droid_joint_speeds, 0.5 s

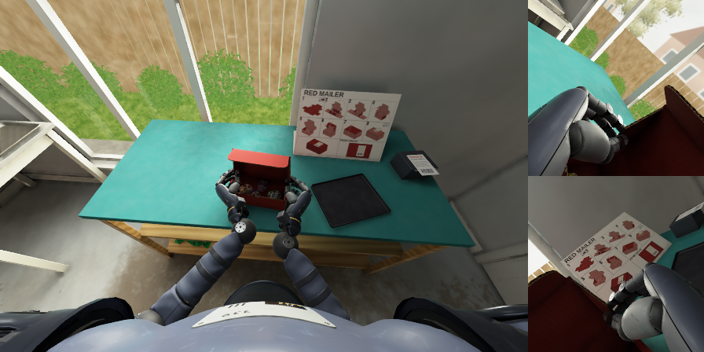R joints -14 2 -33 110 -89 -50 157, 487 -94 941, 94 31 -15, 34 -93 18, 0, tips 17 39 124, 21 55 127, 4 53 125, -12 55 121, -28 50 110. L joints -1 9 -41 106 -76 -65 164, 522 107 942, 96 -26 -10, -26 -96 -4, 0, tips 16 -40 124, 22 -55 126, 4 -54 125, -12 -54 121, -27 -51 109. Torso joints 745. Base. Head 0 53. Camera 123 -1 1449, 61 0 -80, 0 -100 0

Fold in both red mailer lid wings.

[0.07, 0.09, -0.09, 0.08, 0.18, -0.12, -0.12, 0.95, 0.005, -0.013, 0.003, 0.000, 0.022, 0.006, 0.000, 0.011, 0.002, 0.000, 0.004, -0.001, 0.000, 0.005, 0.000, 0.01, -0.01, 0.01, 0.07, 0.05, -0.01, -0.11, 0.98, 0.005, 0.015, 0.004, 0.002, -0.020, 0.006, 0.000, -0.007, 0.003, 0.001, -0.004, -0.001, 0.000, -0.004, 0.000, 0.000, 0.000, 0.000, 0.000, 0.00, 0.00]
